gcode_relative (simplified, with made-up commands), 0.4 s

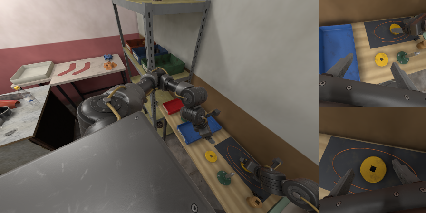R 622 -83 862, 57 18 -80, 31 -95 0, 90. L 480 158 1009, 51 -32 -80, -54 -84 0, 90. Base. Camera 94 66 1533, 38 57 -73, 83 -55 0

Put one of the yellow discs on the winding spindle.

T1 G91 G1 X5.9 Y2.5 Z-23.1
